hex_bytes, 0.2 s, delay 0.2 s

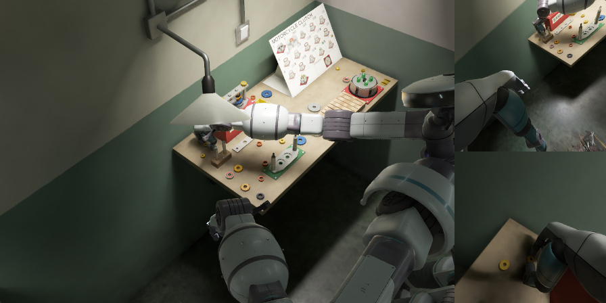R -180 1427 1375, 2 100 2, -68 0 74, 7, tips 24 38 134, 26 75 135, 9 54 93. L -58 1193 724, 15 97 -20, 58 -25 -78, 119, tips 22 14 152, 30 -130 154, 6 -130 154. Base. Camera 1428, -5 73 68, 100 6 0

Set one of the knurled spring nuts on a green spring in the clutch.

800800800800800800FB380B8267F68107D77F78007E97CB800800800800800800000800800800800800800800800800800800800
